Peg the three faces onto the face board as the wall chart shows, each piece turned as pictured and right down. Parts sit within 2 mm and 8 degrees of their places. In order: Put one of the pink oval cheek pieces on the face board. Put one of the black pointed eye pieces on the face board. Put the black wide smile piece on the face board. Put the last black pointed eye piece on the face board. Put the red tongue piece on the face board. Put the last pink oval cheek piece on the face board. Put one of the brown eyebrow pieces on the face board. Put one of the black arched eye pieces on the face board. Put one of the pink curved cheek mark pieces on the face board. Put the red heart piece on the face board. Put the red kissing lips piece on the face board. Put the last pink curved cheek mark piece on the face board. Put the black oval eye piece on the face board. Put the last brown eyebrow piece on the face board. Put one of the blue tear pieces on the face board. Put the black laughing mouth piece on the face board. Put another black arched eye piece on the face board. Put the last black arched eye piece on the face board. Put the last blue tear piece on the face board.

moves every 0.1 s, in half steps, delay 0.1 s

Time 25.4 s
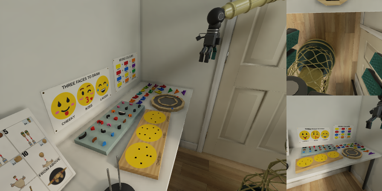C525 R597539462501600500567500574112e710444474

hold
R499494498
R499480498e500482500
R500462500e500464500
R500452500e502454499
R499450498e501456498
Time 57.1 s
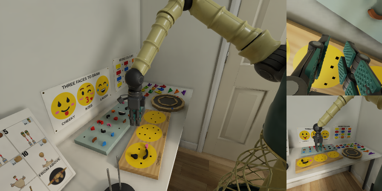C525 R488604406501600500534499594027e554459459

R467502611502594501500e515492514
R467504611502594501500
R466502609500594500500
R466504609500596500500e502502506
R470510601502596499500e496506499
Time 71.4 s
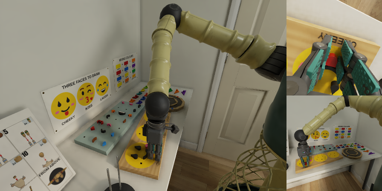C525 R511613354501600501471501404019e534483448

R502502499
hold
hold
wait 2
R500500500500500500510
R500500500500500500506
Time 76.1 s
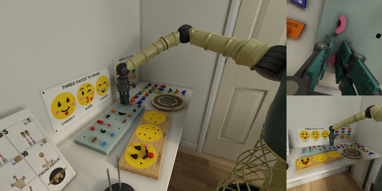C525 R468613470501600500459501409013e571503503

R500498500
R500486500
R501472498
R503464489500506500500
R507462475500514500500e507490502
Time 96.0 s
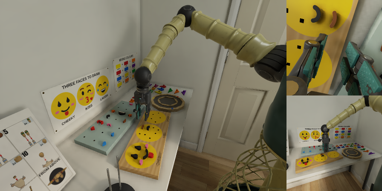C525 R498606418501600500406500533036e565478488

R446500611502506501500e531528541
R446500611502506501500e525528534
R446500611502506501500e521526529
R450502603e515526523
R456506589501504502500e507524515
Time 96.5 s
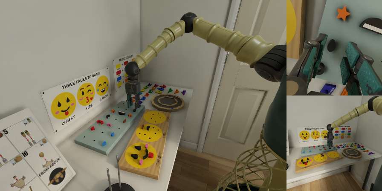C525 R482606451501600500407500538036e574488500

R467512569500506500500e500518508
R476514545e494514502
R486512523502502501500e496508499
R496506507
hold
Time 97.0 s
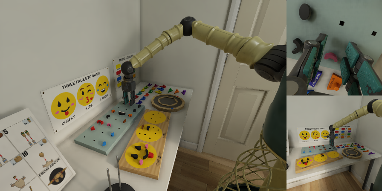C525 R476609462501600500409501540036e573492501

hold
hold
R502512499
R502522499
R502518499
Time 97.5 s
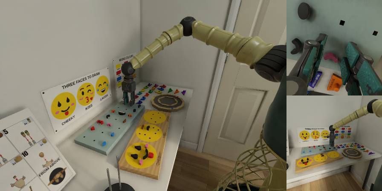C525 R477612462501600501409500540036e572492501

R499508498500500500482
hold
hold
hold
hold
R502486499
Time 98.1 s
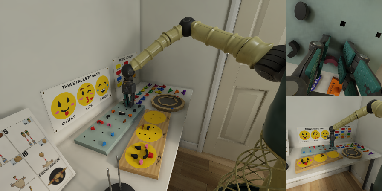C525 R477613462501600500409500540026e572493500

R501472498
R506466492500490500500
R513466479500476500500e516494510
R529472458500458500500e518494511
R541476437500444500500e515492508
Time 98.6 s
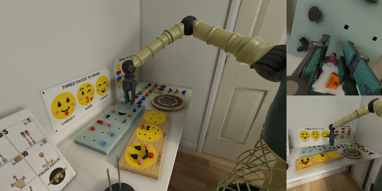C525 R478606459500600500404500529026e575491502

R555486418500436500500e509492503
R562494408500434500500e504492499
R563498405500434500500e498492494
R563500405499436498500e491490490
R565500405499436498500e485488486
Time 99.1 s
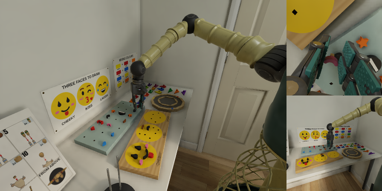C525 R494604437499600501405500469026e577488502

R565500405500436500500e482488481
R565500405499436498500e476486476
R561500406498434499500e470488470
R554502417498434499500e470488471
R547506429499438498500e470492471
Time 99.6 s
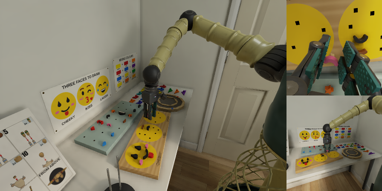C525 R512604410500600501445500417026e569483494

R535512450499450498500
R520516469498464501500
R510520484498480501500
R504522493
R501516498
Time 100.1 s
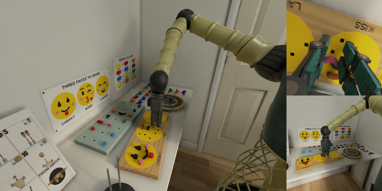C525 R517608402500600500471500404026e564483490

hold
hold
hold
hold
R500502500
R502504499
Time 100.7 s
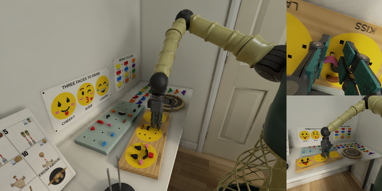C525 R517609402500600500471500404026e563484489

R502506499
R500506500
R500506500
R499508498
R499508498
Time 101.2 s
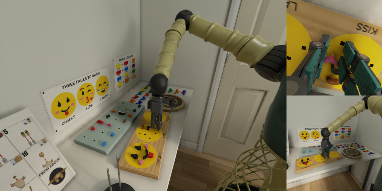C525 R517611402500600500471500404026e562484489

R499506498
R502504499e500510506
R502504499e500510506
R500504500498500501500e501504502
Re500502500
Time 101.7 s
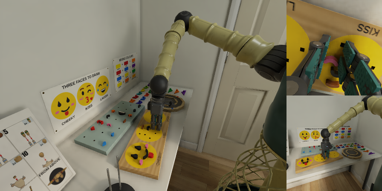C525 R517613402500600500471500404026e562486489

R501500498500500500500
hold
R500500500
hold
hold
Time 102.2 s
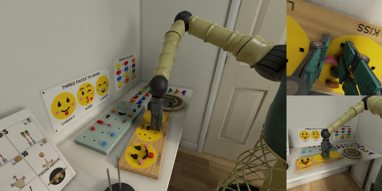C525 R517613402500600500471500404026e562485489

hold
R500500500500500500510
R500500500500500500506
hold
hold
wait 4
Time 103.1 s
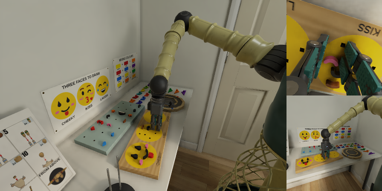C525 R517613402500600500471500404032e562486489

R501496498
R501486498
R498474499
R487470498
R470474497500502500500
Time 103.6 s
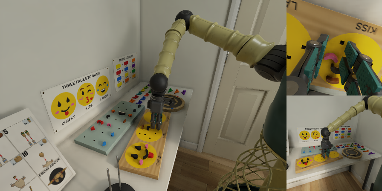C525 R517609402500600500471500404032e563484490

R438482496500504500500e484498482
R409486496502504499500e470502471
R390490496502504499500e458504458
R381494493500504500500e452508452
R376498492500504500500e449512449
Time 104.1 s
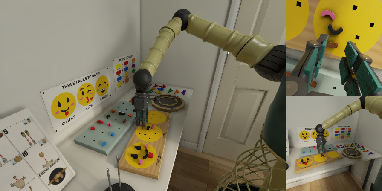C525 R495605401500600500468500405032e557483484

R375500494501504502500e448518447
R377500494501506502500e450522446
R377500494e450526444
R377500494501504502500e450528440
R379502493501504502500e452532437
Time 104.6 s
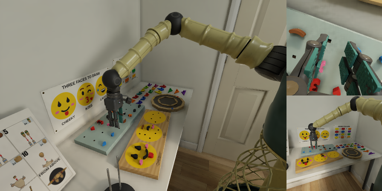C525 R458605399501600500463501407032e540491465

R389506494501506502500e457536442
R407512497
R434516497501504504500
R460516498
R481510500
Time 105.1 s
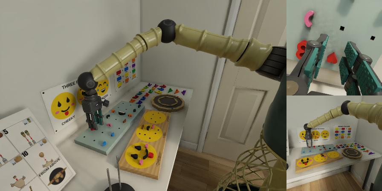C525 R436608398501600500460501408032e530499452

R494504500
hold
hold
R502512499
R500524500
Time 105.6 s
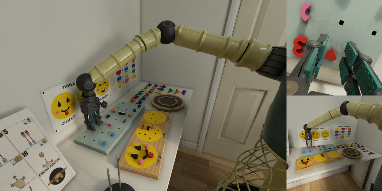C525 R435609398500600500460500408032e530500452

R500522500
R500510500500502500481
R502502499
hold
hold
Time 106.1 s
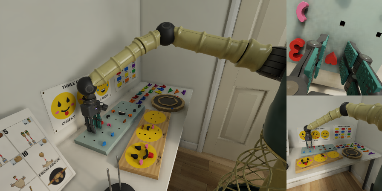C525 R435613398500600500459500409032e529502451

hold
hold
hold
hold
R502498499
R502486499
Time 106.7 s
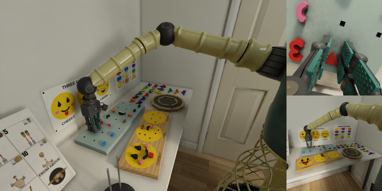C525 R435613399500600500459500409021e529502451

R502472499
R510464499500498500500
R525464499e515478521
R552468499500498500500e526470538
R577474499500496500500e536462550
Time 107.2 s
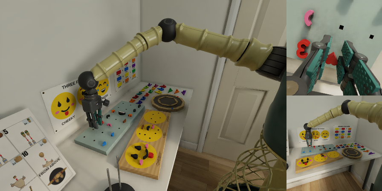C525 R439606398500600500460500408021e532497454

R599480497e542460554
R612490497499496498500e547462557
R616496498501496498500e545468553
R618498497501496498500
R618500497499496498500
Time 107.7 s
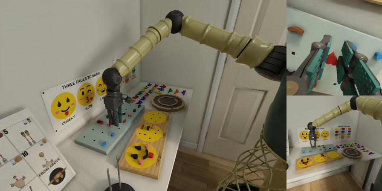C525 R467603398499600501463500407021e543487468

R618500497499496496500e544480547
R618500497499496496500e543486545
R616500498501496498500e542484542
R618502497501496498500e539488538
R616504498501496498500e536492535
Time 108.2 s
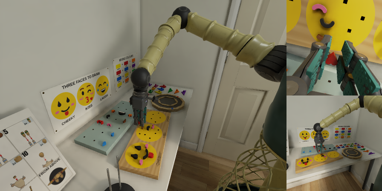C525 R499603397499600500467500406021e555481480

R604508498499496498500e530498529
R585510499499496498500e524500524
R560514498e512502513
R539518498499498498500e501508502
R520522498e494508500
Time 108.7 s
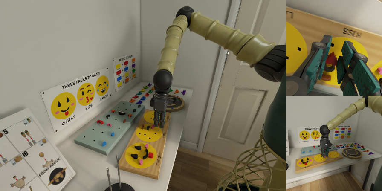C525 R522606397500600500470500405021e563480487

R508524500e491510497
R502516499e493506496
R502504499e499500498
hold
hold
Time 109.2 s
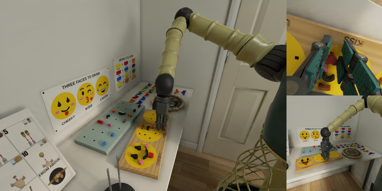C525 R523609397500600500470500404021e561481487

hold
R500504500
R500506500
R500506500
R500506500
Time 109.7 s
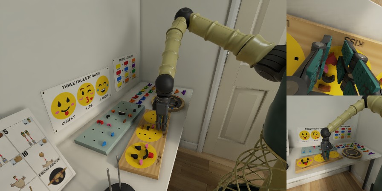C525 R523610397500600500470500404021e561482487

R500506500
R500508500
R500508500
R500508500e496508501
R500506500e496510501
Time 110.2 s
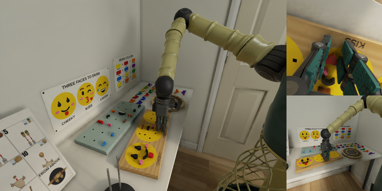C525 R523612397500600500470500404021e560482486

R502506499
hold
hold
hold
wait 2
R500500500500500500510
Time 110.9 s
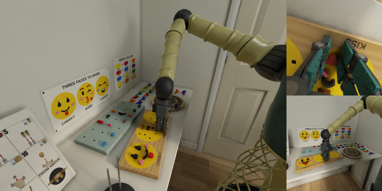C525 R523613397500600500470500404021e560484486

R500500500500500500506
hold
hold
R501492498
R501478498
